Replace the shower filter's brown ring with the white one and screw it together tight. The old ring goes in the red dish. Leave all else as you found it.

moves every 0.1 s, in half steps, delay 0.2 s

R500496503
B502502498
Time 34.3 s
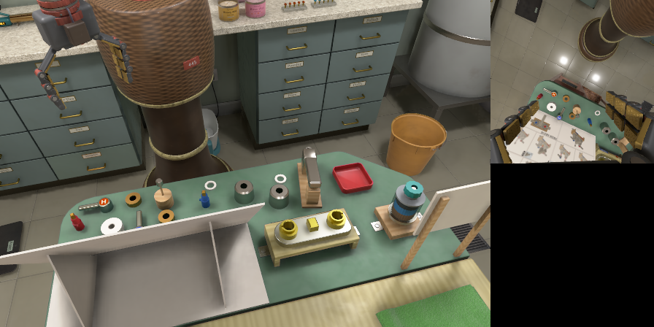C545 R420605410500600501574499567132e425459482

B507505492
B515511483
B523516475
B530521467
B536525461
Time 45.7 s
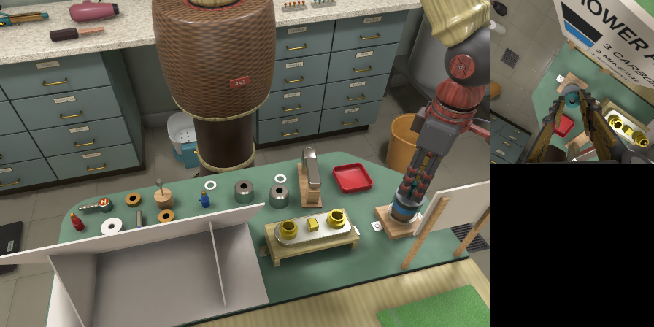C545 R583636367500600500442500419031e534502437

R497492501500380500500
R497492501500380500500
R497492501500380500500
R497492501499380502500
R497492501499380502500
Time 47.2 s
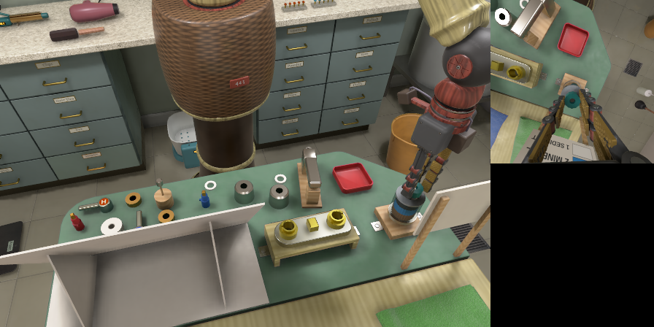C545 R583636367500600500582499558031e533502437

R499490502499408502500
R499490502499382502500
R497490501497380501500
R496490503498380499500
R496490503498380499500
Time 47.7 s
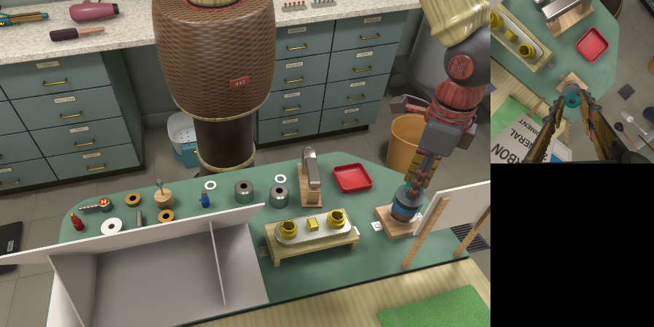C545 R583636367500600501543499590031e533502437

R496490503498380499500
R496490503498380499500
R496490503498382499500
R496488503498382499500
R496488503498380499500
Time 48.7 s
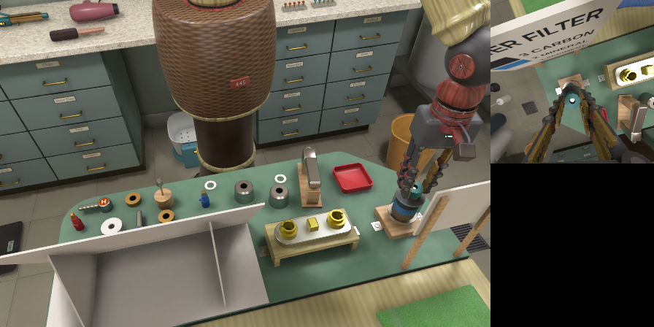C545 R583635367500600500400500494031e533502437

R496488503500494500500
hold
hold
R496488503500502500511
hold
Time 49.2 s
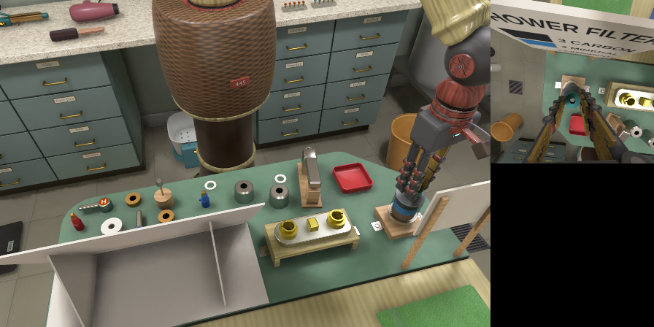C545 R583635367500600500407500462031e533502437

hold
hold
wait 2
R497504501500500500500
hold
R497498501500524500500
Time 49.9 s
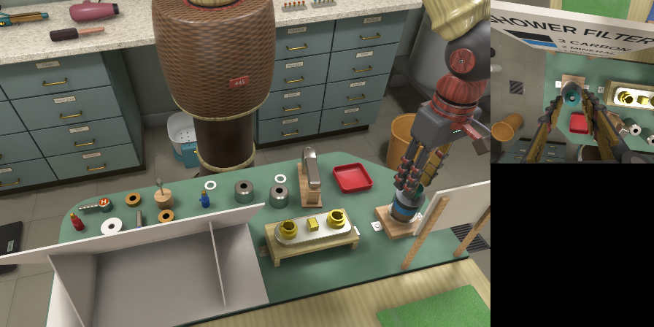C545 R583634368500600500407500463042e533501437

R496496503500568500500
R496496503500604500500
R496496503500618500500
R496496500500620500500
R496496500499620497500
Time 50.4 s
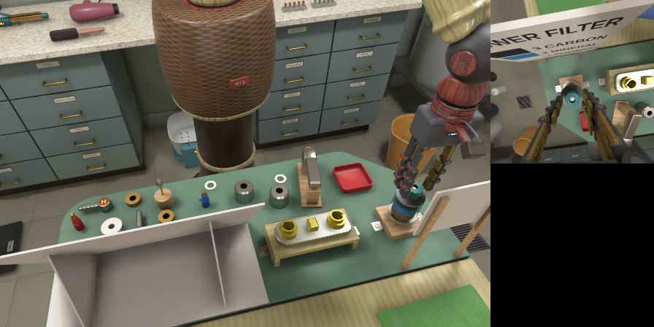C545 R583635367500600500400500501042e533502437

R497498501499620497500
R496496503500620500500
R496496503500620500500
R497496501500620500500
R497498501500620500500
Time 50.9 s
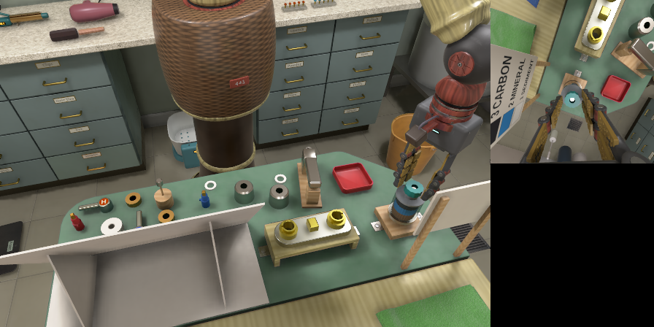C545 R583635367500600500442500581042e533502437

R497496501501620498500
R497496501501618498500
R497496501500618500500
R496498503500620500500
R496498503498620499500
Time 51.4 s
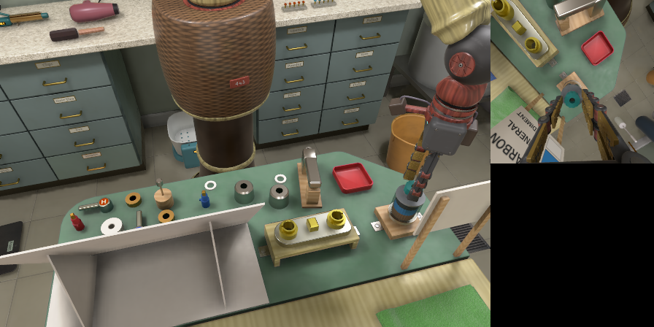C545 R583635367500600500541500591042e533502437

R496496503498620499500
R497494501500620500500
R497496501501620498500
R497498501501620498500
R497498501501618498500
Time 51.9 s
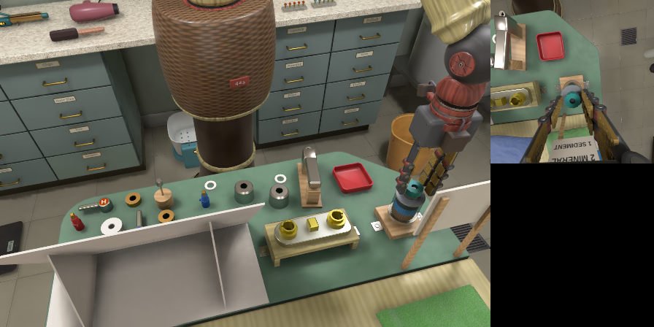C545 R583635367499600500600501501042e533502437

R497496501500618500500
R497496501498620499500
R496496503498620499500
R496496503500620500500
R497496501501620498500
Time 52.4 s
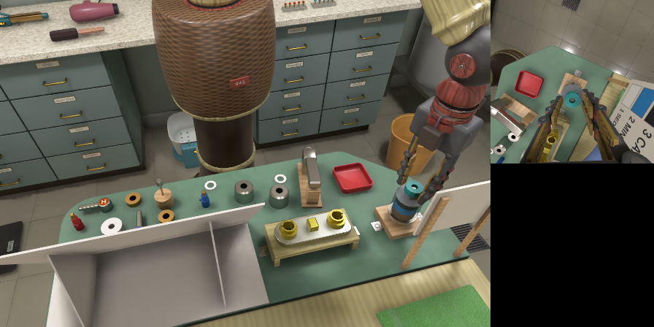C545 R583635367500600500552500415042e533502437

R497498501501620498500
R497498501498620499500
R496496503500594500500
R498494504500550500500
hold
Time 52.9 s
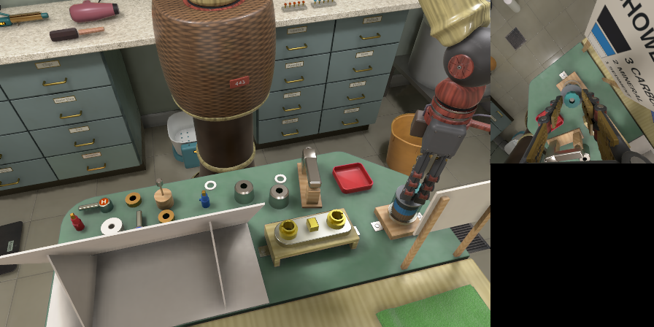C545 R582636367500600500453500412042e533502437

R497496501
R497496501498500499478
hold
R497496501
hold
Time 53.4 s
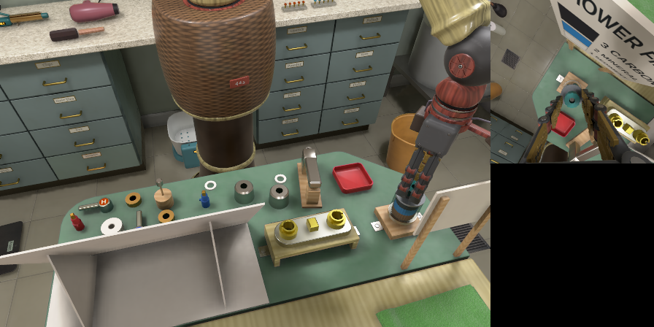C545 R583635367500600500434500425042e533502437

hold
hold
hold
hold
hold
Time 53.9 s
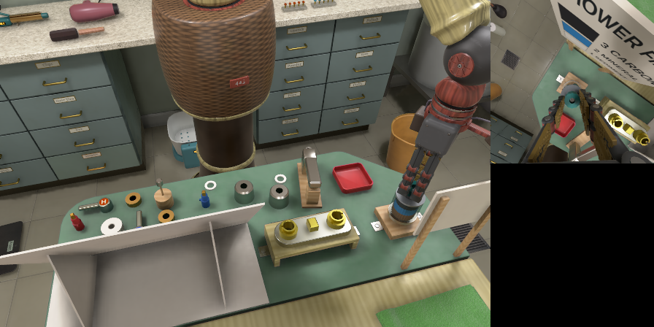C545 R583635367500600500434500425032e533502437

hold
R497496501500474500500
R497496501500430500500
R497496501500396500500
R497496501500382500500
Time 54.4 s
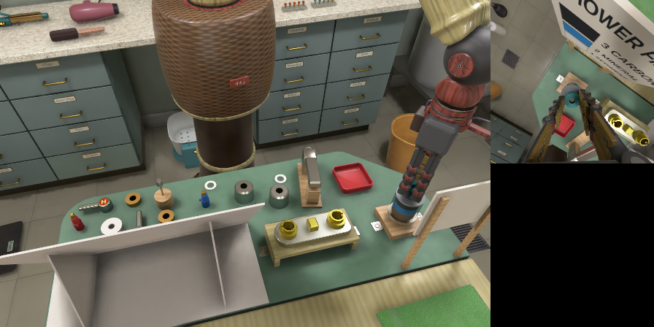C545 R583635367500600500438500421031e533502437

R497496501500380500500
R497494501499380502500
R497494501499382502500
R497494501499380502500
R497494501500380500500
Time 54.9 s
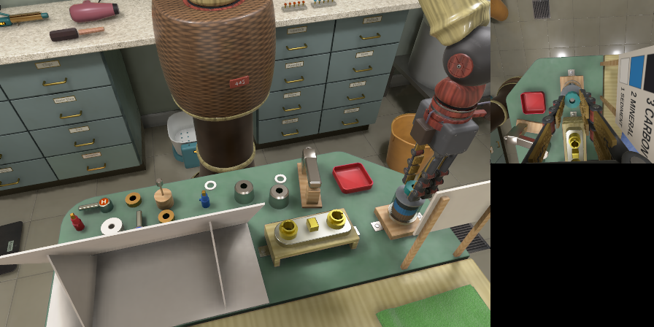C545 R583635367500600500530500405031e533502437

R496494503500380500500
R496494503500380500500
R496494503499380502500
R496494503499380502500
R496494503499380502500
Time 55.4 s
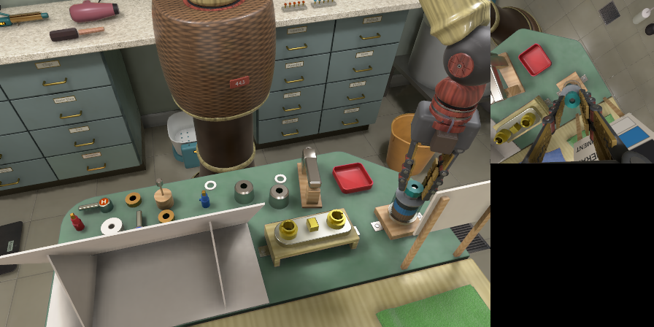C545 R583635367500600500597500478031e533502437

R496492503499380502500
R496492503499380502500
R496492503499380502500
R495492502499380502500
R495492502499382502500
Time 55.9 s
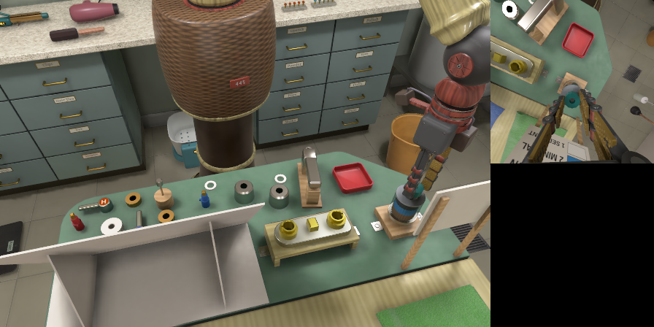C545 R583635367501600500569499573031e533502437

R495492502499382502500
R495492502499380502500
R496492503497380501500
R495492502497380501500
R495490502497380501500
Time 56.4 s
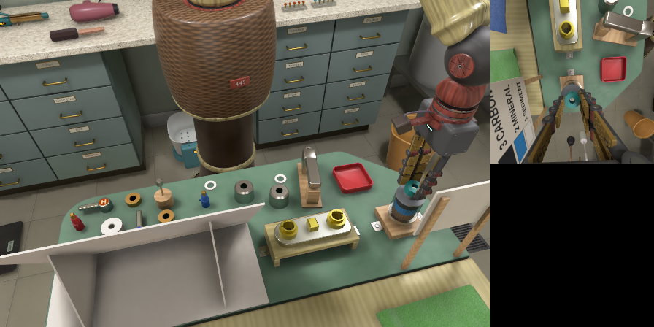C545 R583635367500600501473499596031e533502437

R495490502498380499500
R495490502500380500500
R495490502500380500500
R495490502498380499500
R495490502498404499500
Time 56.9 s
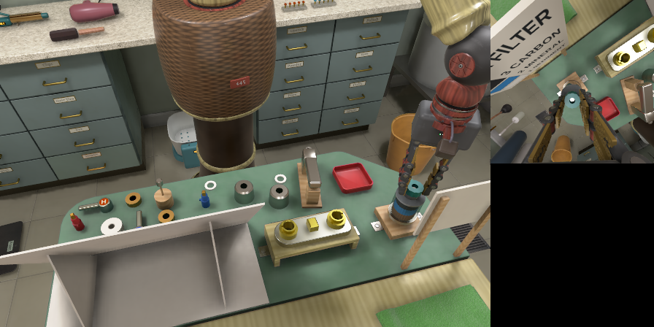C545 R583635367500600500406500535031e533502437

R496490500500448500500
hold
hold
Re509508491
hold
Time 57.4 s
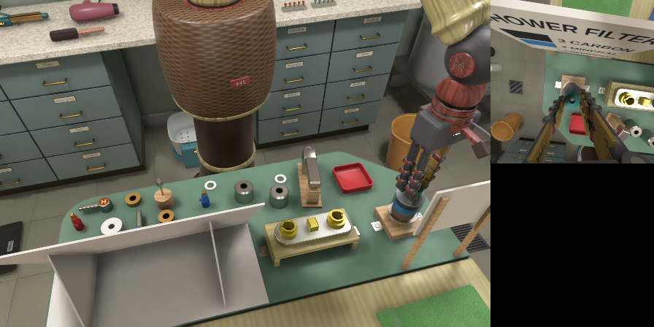C545 R583635367500600500407500462031e533502437

hold
R496490500500502500511
hold
hold
hold
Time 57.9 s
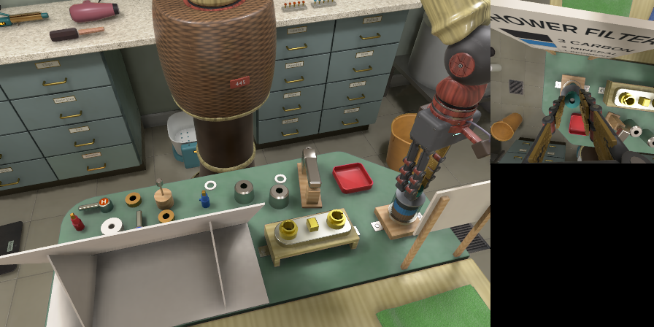C545 R583635367500600500407500462031e533501437

R496496503
hold
R499498502500508500500
R499498502500546500500
R496498503498588499500
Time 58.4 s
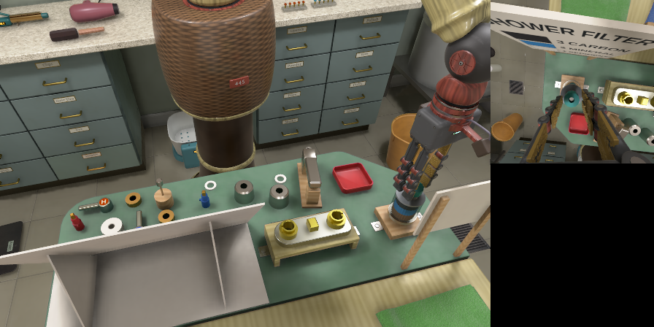C545 R582634367500600500407500463042e533501437

R496496503498614499500
R496496503500620500500
R497496501501620498500
R497498501501620498500
R496498500500620500500
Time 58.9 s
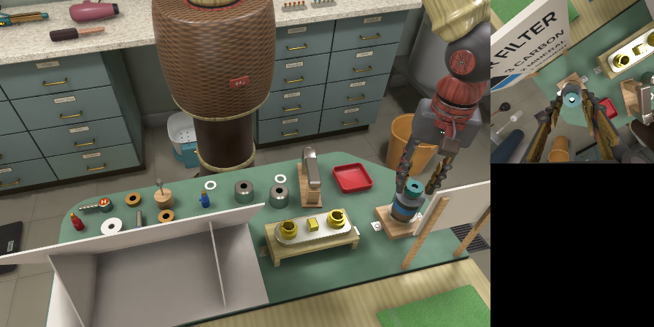C545 R583634367500600500405500532042e533501437

R496496503500620500500
R496496503500618500500
R497496501500618500500
R497496501500620500500
R497498501500620500500
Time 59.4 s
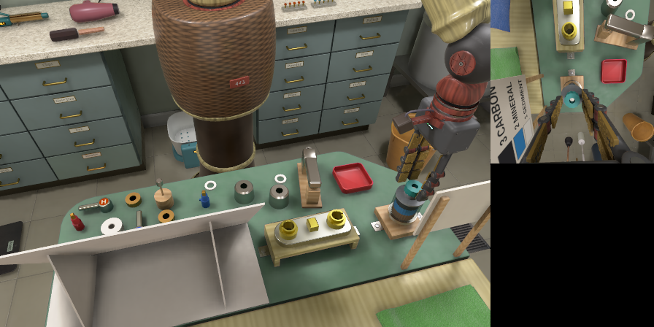C545 R582634367500600500489500599042e533501437

R496496503499620497500
R496498503499620497500
R497496501500620500500
R496496503500618500500
R497496501500618500500
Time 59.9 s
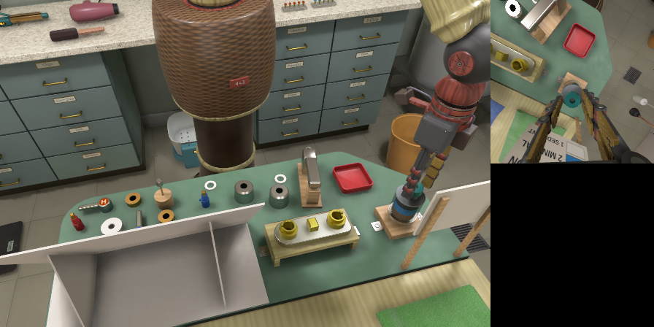C545 R582635367500600500581500559042e533501437

R497496501501620498500
R497496501501620498500
R497496501498620499500
R496496503500620500500
R496496503501620498500
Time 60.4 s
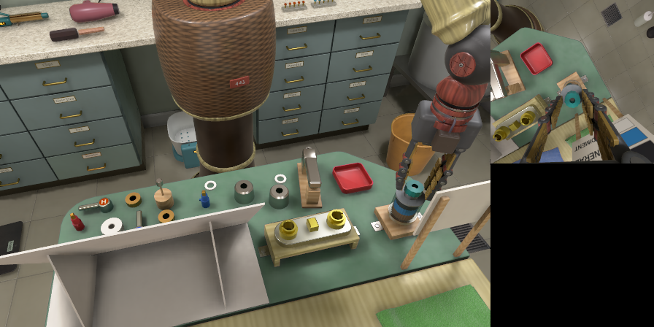C545 R583635367500600500592500461042e533502437

R497496501501620498500
R497498501498618499500
R497498501500618500500
R498496504500620500500
R497496501500620500500
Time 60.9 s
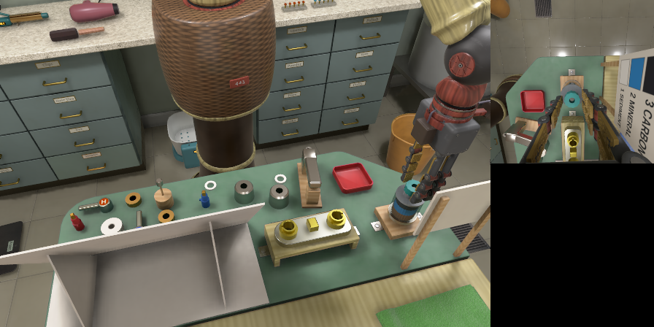C545 R582635367500600500513500401042e533502437

R497496501498612499500
R497498501498574499500
hold
hold
R496494503500500500478
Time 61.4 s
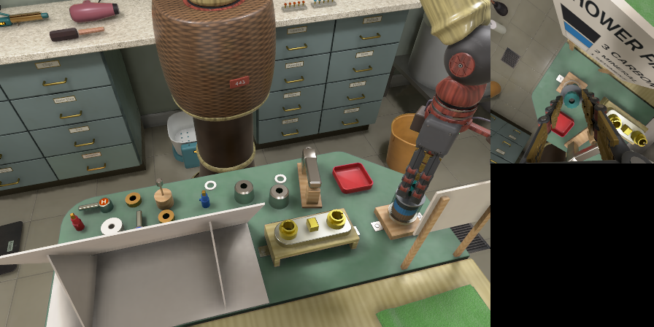C545 R583635367500600500435500424042e533502437

hold
hold
hold
hold
hold
hold
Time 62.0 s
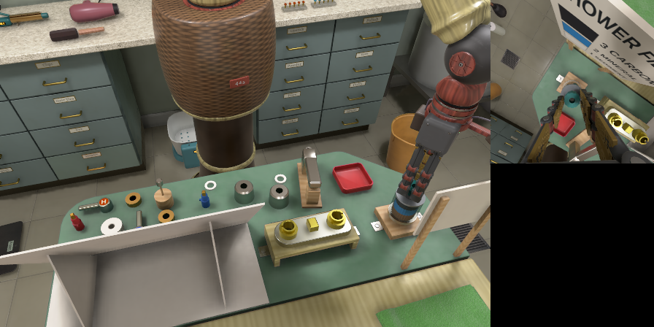C545 R583635367500600500434500425032e533502437

hold
hold
hold
R497498501500492500500
R497496501500454500500
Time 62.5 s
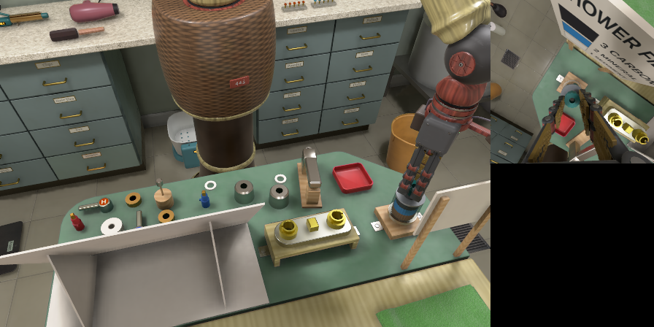C545 R583635367500600500434500425031e533502437

R497496501500410500500
R497496501500386500500
R497496501500382500500
R497496501500380500500
R497496501500380500500
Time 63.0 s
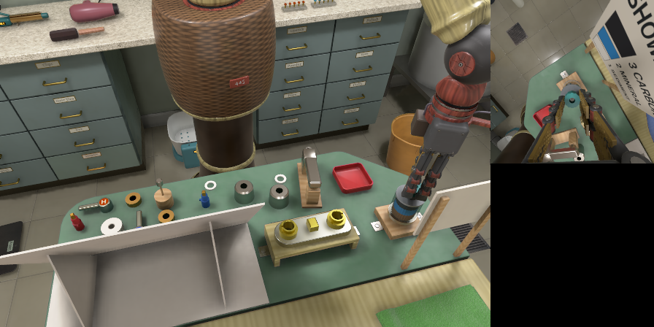C545 R582635367500600500469500405031e533502437

R497496501500380500500
R497496501500380500500
R496494503499380502500
R496494503499380502500
R496494503499380502500
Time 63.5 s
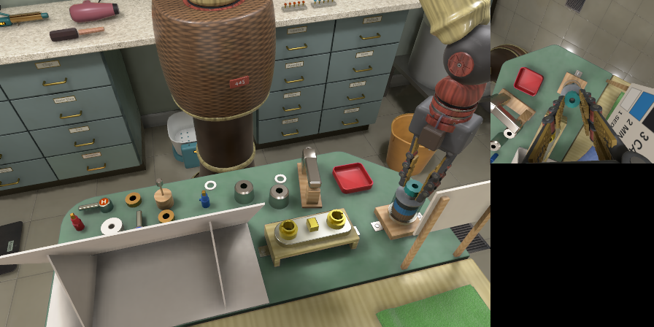C545 R583635367500600500574500432031e533502437

R496494503501380503500
R496494503501380503500
R496494503499380502500
R496494503499380502500
R496494503499382502500
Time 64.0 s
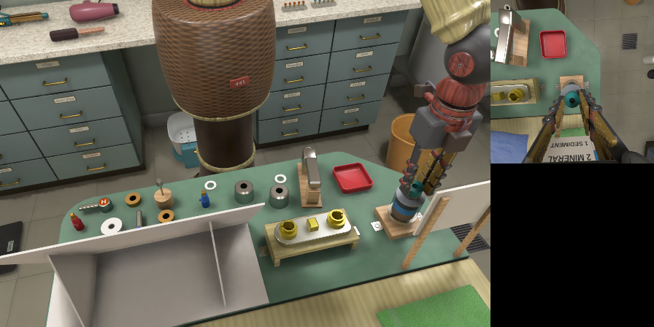C545 R583635367501600500596499529031e533502437

R495494502499382502500
R495492502499380502500
R495492502499380502500
R495492502497380501500
R495492502497380501500
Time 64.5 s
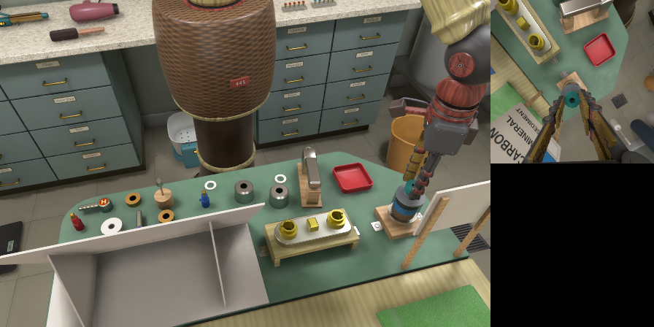C545 R583635367501600501524499597031e533502437

R495492502497380501500
R495492502497380501500
R495492502497380501500
R496492500497380501500
R496492500498380499500
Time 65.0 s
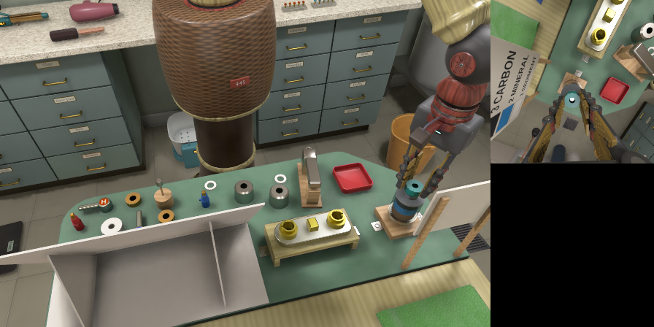C545 R583635367500600501429500570031e533502437

R496492500498380499500
R496490500498388499500
R496490500498426499500
R496490500500468500500
hold
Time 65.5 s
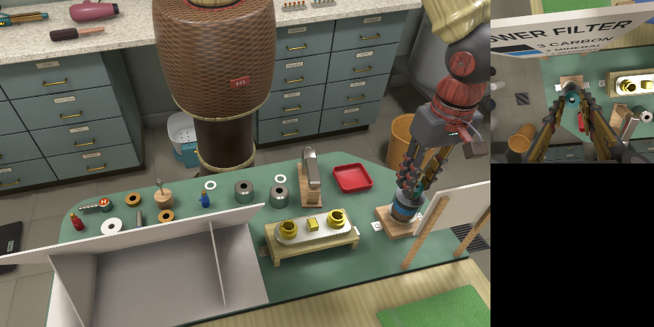C545 R583634367500600500403500476031e533501437

hold
R496492500498502499511
hold
hold
hold
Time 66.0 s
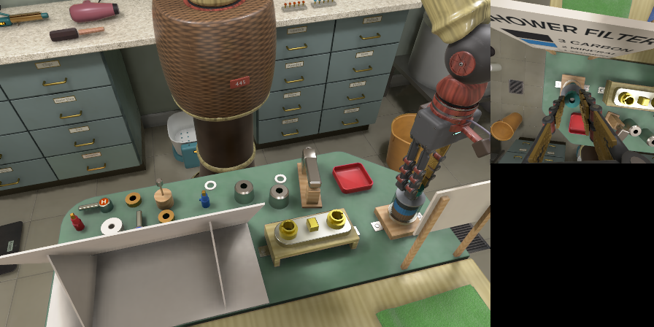C545 R583634367500600500407500462031e533501437

hold
R497492501
hold
hold
R497498501500508500500
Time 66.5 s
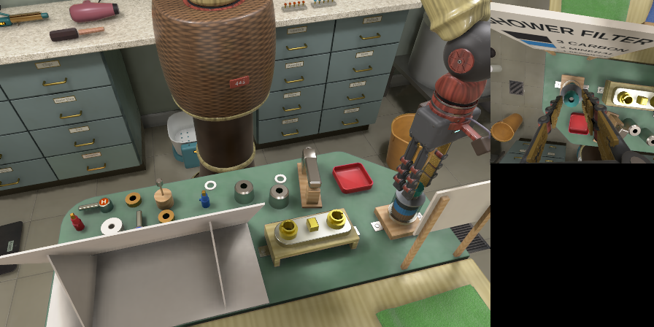C545 R582634367500600500407500463042e533501437

R497496501500546500500
R497496501500588500500
R497496501500614500500
R497496501500620500500
R497496501501620498500
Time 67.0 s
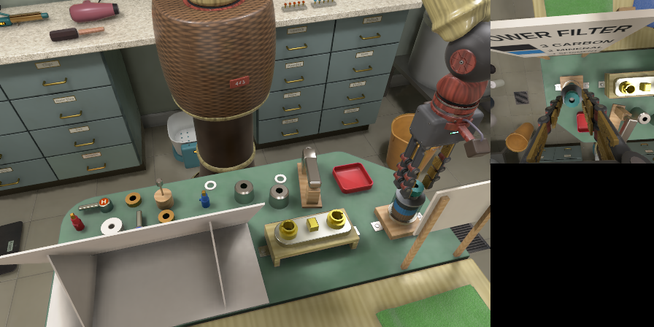C545 R583634367500600500400500491042e533501437

R497496501499620497500
R495498502500620500500
R496496503500618500500
R497498501500618500500
R499496502500620500500
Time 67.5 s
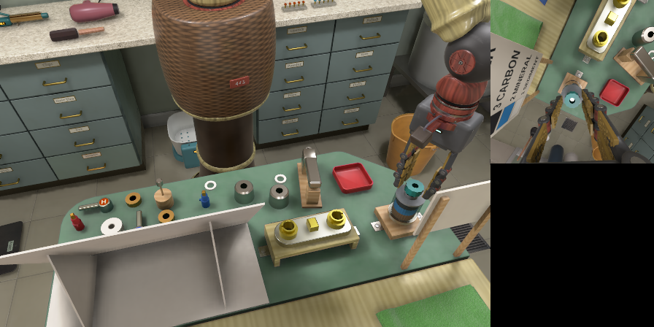C545 R582634367500600500442500581042e533501437

R497496501500620500500
R496496503498620499500
R496496503498620499500
R496496503501620498500
R497496501501618498500
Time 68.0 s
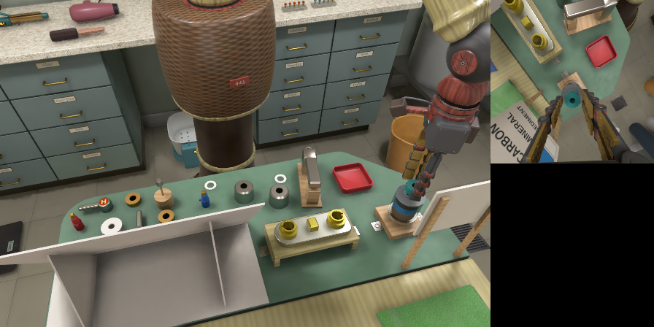C545 R583634367500600500540500591042e533502437

R496498500501620498500
R497498501500620500500
R497498501500620500500
R498496504500618500500
R496496503499620497500
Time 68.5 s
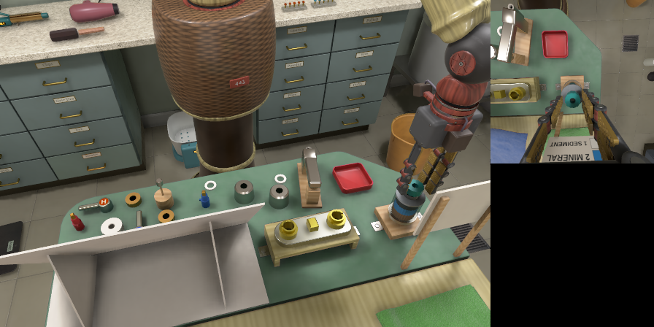C545 R582634367500600500599500511042e533502437

R496496503499620497500
R495496502500620500500
R497496501500618500500
R499498502500618500500
R499498502501620498500
